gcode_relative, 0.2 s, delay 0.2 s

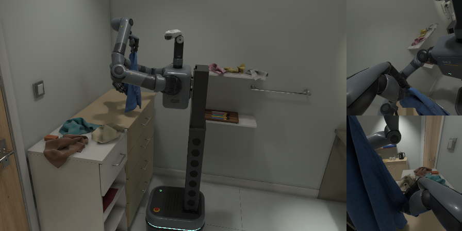R 427 -73 1144, -64 19 -75, 29 96 0, 0, tips 16 38 125, 24 53 125, 6 53 127, -13 48 121. L 354 -76 1420, -7 -12 -99, 49 86 -14, 0, tips 15 -40 124, 24 -50 125, 6 -52 125, -13 -48 121. Base. Camera -65 1776 1735, 7 -92 -38, -99 -9 5

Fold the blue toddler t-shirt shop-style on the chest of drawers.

T1 G91 G1 X14.5 Y-2.1 Z8.4 A-0.6 B-2.6 C0.9 S0.0
